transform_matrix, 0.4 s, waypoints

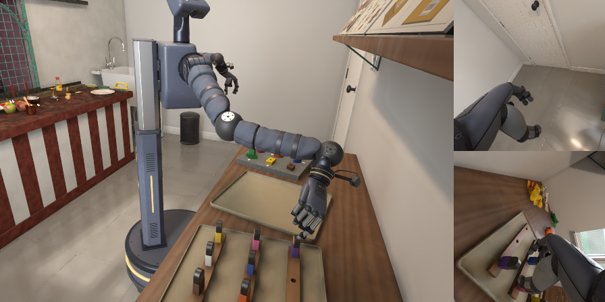R 207 -817 113, -40 18 -90, -41 -91 0, 32, tips 15 14 124, 15 79 125, 6 43 74, -10 40 66, -22 39 60. L 418 330 242, 0 0 -100, -92 -38 0, 51, tips 15 -13 124, 24 -79 125, 6 -80 125, -10 -40 66, -21 -39 60. Base. Camera -213 -1350 597, 32 86 -39, 94 -33 5
right matrix: 0.818 -0.413 -0.401 0.207 -0.373 -0.911 0.178 -0.817 -0.439 0.004 -0.899 0.113; gripper: 0.032; thumb: 0.015 0.014 0.124; index: 0.015 0.079 0.125; middle: 0.006 0.043 0.074; ring: -0.010 0.040 0.066; little: -0.022 0.039 0.060
left matrix: 0.382 -0.924 0.000 0.418 -0.924 -0.382 0.003 0.330 -0.003 -0.001 -1.000 0.242; gripper: 0.051; thumb: 0.015 -0.013 0.124; index: 0.024 -0.079 0.125; middle: 0.006 -0.080 0.125; ring: -0.010 -0.040 0.066; little: -0.021 -0.039 0.060
base: 0.000 0.000 0.000

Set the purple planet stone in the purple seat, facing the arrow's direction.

right matrix: 0.826 -0.400 -0.397 0.213 -0.359 -0.917 0.176 -0.818 -0.434 -0.003 -0.901 0.090; gripper: 0.021; thumb: 0.015 0.022 0.124; index: 0.015 0.071 0.125; ring: -0.010 0.040 0.065; little: -0.021 0.039 0.060
left gripper: 0.052; thumb: 0.015 -0.014 0.124; index: 0.024 -0.080 0.125; ring: -0.010 -0.040 0.065
